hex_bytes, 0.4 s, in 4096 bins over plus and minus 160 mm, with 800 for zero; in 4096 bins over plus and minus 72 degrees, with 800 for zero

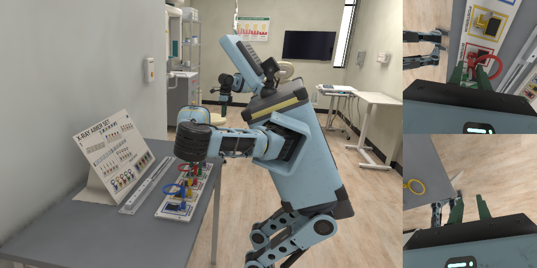R 147 433 1585, 0 100 0, 29 0 96, 30. L -9 498 1016, -1 100 0, -98 -1 21, 30. Base. Camera 605, 1 33 94, 100 -3 0

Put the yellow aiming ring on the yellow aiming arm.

800800800800800800BA279E8235478007FF875BA2800800800
